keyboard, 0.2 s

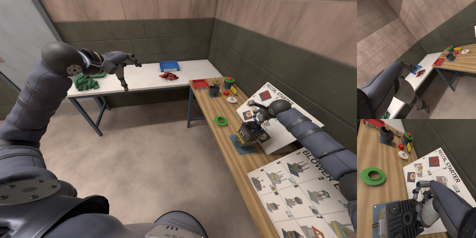R 461 523 473, 0 100 0, 50 0 87, 0, tips 10 35 106, 27 56 107, 6 45 69, -10 42 61, -22 41 56. L -189 231 460, 17 88 44, -32 47 -83, 96, tips 15 13 123, 24 -106 124, 6 -106 126, -10 -40 66, -22 -39 60. Base. Camera 1556, 0 72 69, 100 0 0

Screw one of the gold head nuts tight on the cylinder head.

R> x1 thumb 3 5 -2 index -3 -5 -2
